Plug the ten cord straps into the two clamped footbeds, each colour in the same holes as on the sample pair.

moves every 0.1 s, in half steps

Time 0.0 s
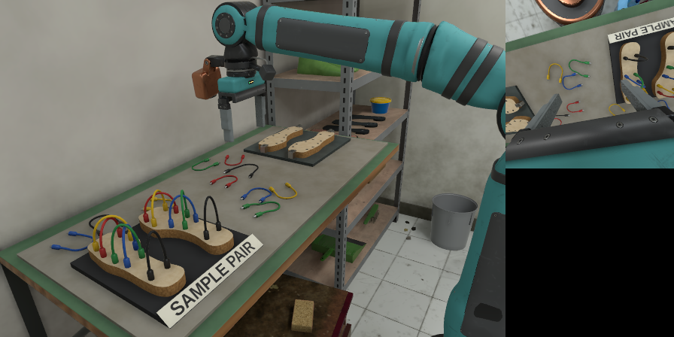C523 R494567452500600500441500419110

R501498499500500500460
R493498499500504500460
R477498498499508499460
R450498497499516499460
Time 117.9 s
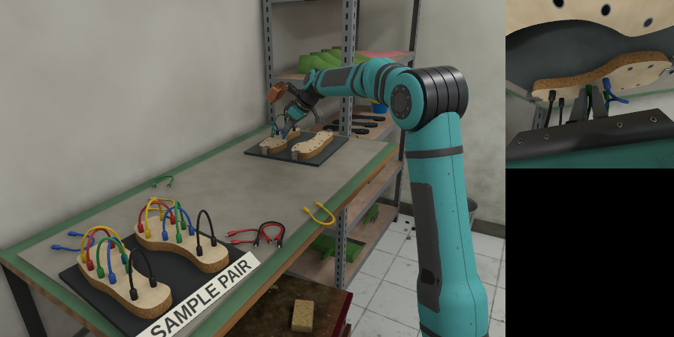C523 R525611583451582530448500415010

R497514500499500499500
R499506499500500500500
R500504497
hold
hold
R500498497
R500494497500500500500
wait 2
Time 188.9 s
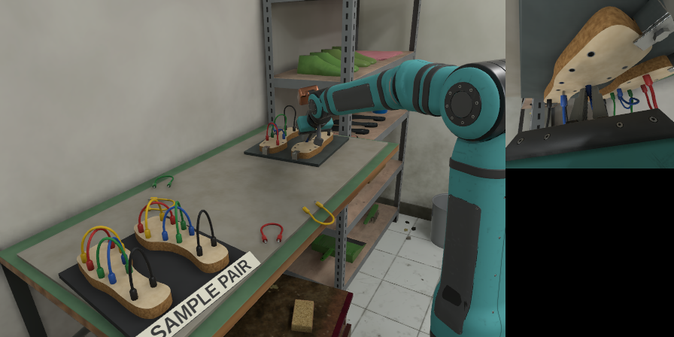C523 R543611563485571569402500479010

R499508501500500500500
R500506500501500501500
hold
hold
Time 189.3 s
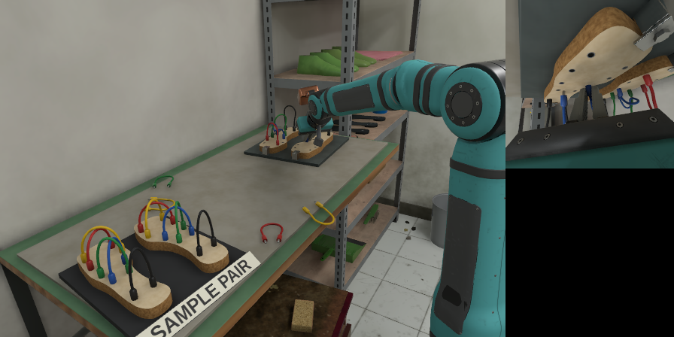C523 R543611563485570570402500479010

hold
R499500499500500500500
R500496497
hold
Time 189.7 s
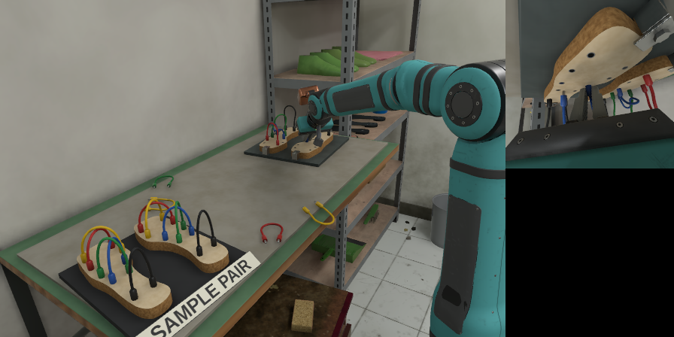C523 R543611563485570570402500479010

hold
hold
R500496497500500500512
hold
hold
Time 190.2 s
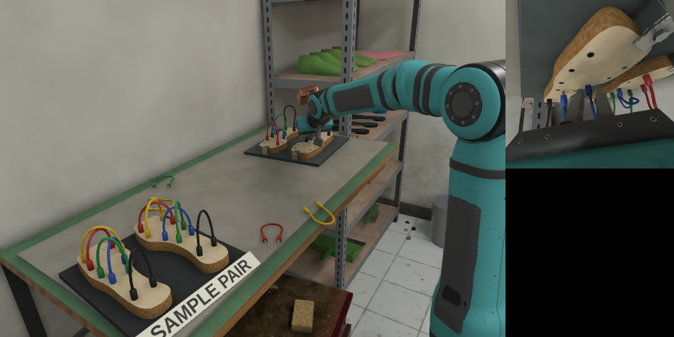C523 R543610563485570570402500479022

hold
R503492494
R503488489
R508482480499500501500
R516480474493500502500
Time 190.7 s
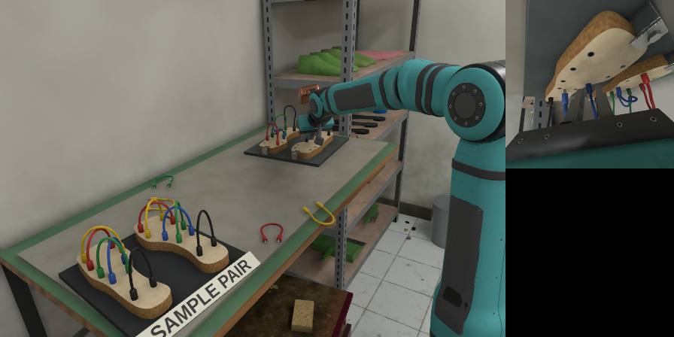C523 R544609561485570569402499479022

R529480475486500503500
R542480482476500505500
R549484497470498505500
R550486514466498506500
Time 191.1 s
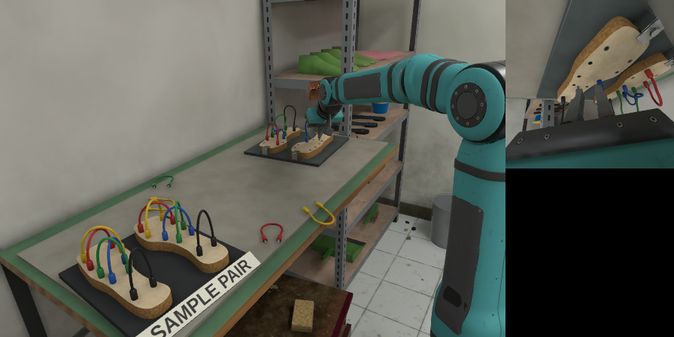C523 R551606559482579559402494479022

R539492526470498505500
R525500532477500503500
R512510528486500503500
R503514520493500502500
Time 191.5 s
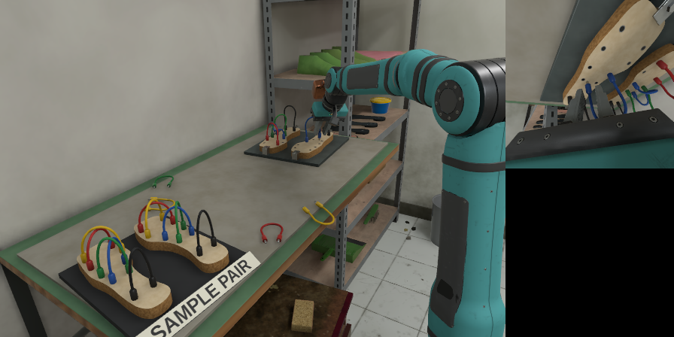C523 R555607564480586548403488480022

R500512511
R499506504
hold
hold
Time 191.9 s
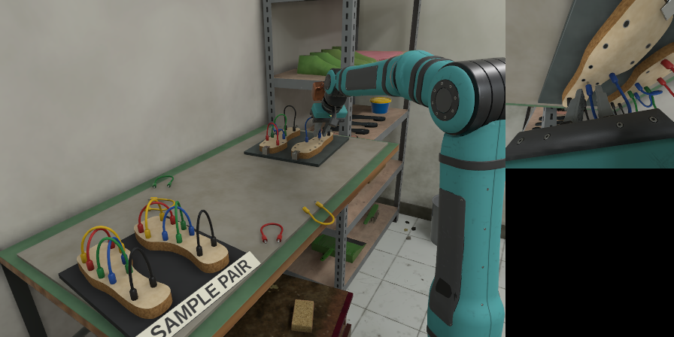C523 R555608566480586547403488479022

R500500497
hold
hold
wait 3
R501496499500500500478
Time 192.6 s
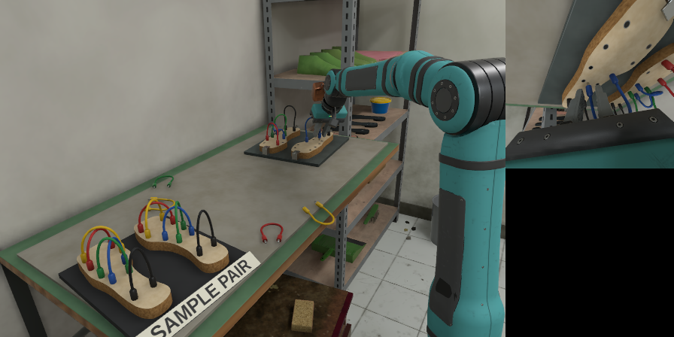C523 R555609565480586547403488480022

hold
hold
hold
R501494496501500499500
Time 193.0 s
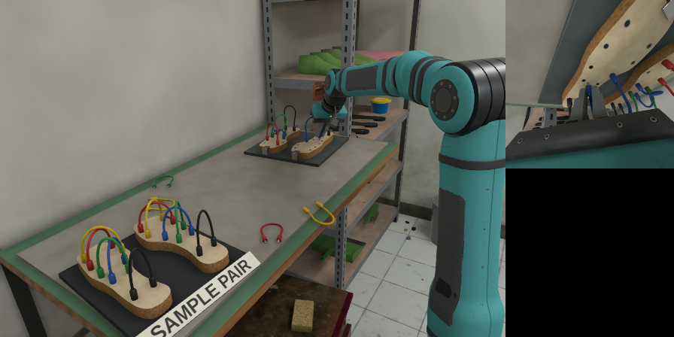C523 R555609566480586547403488480010

R503490494504500498500
R504488490510500493500
R507486487518500487500
R508486486521500487500
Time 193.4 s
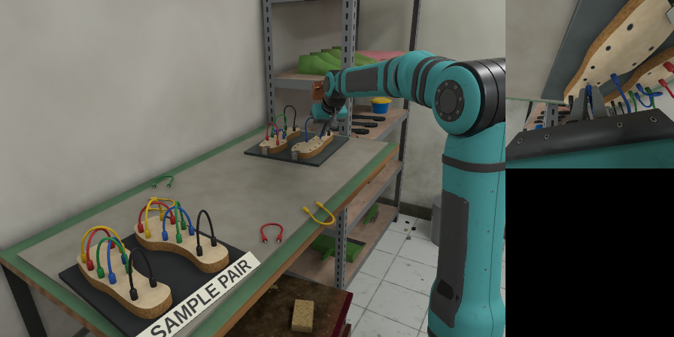C523 R556607564484583553402495479010

R507488487518500490500
hold
R501496496506500497500
hold
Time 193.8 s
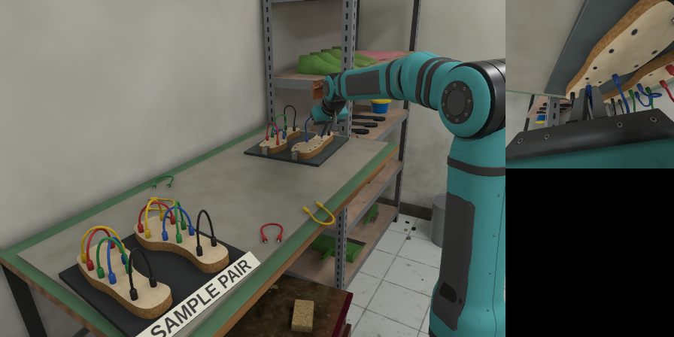C523 R556607563487581558402500479010

hold
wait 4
R501502499
R501506499
R500510497
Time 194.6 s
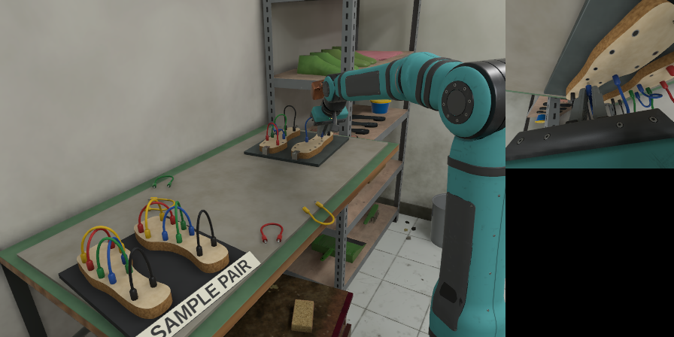C523 R557607563487580558402500479010

R500510497
R500514497
R500520500499500499500
R500526503496500499500
